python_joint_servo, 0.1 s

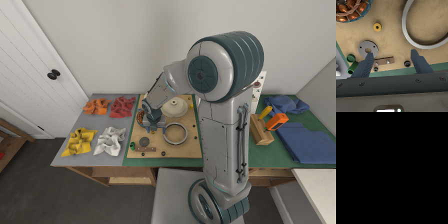R joints -29 20 14 126 -9 35 49, 352 262 115, 0 0 -100, 2 -100 0, 76. Torso joints 530. Base. Camera 0 158 717, 64 7 -77, 10 -99 0
arm.servo_j([-0.514, 0.353, 0.250, 2.198, -0.156, 0.610, 0.862])
arm.gripper.move(0.076)
torso.move(0.530)
base.move(0.000, 0.000, 0.000)

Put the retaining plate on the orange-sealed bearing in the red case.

arm.servo_j([-0.616, 0.406, 0.247, 2.132, -0.172, 0.623, 0.976])
